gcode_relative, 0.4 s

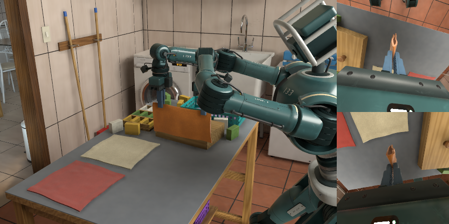R 582 -59 237, 0 -1 -100, -24 -97 1, 5. L 404 -14 235, -1 0 -100, 24 97 0, 6. Base. Camera 270 1207 693, 20 -91 -35, -98 -21 -1

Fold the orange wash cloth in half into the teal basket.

T1 G91 G1 X0.0 Y0.0 Z0.0 A0.0 B0.0 C0.0 S1.8
T2 G91 G1 X0.0 Y0.0 Z0.0 A0.0 B0.0 C0.0 S7.6
M100 (base) -13.4 -71.3 0.0
